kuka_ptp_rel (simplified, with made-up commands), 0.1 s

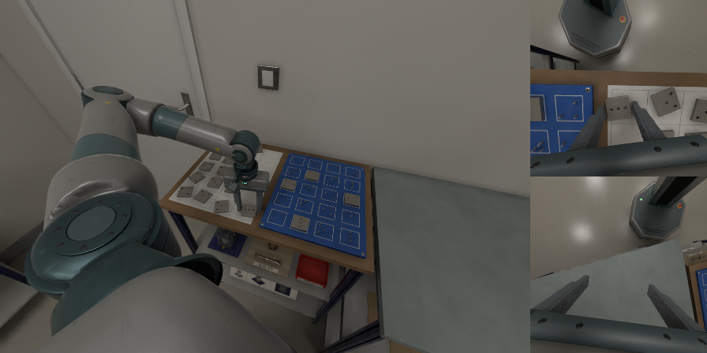R joints -31 135 29 114 123 -67 41, 519 -344 251, 0 0 -100, 0 100 0, 128. L joints 87 79 -105 137 -104 78 -86, 376 386 16, -1 0 -100, -56 83 1, 58. Torso joints 733. Base. Head 44 44. Camera 113 57 582, 51 49 -70, 69 -72 0

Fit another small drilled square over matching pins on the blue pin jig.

; hold
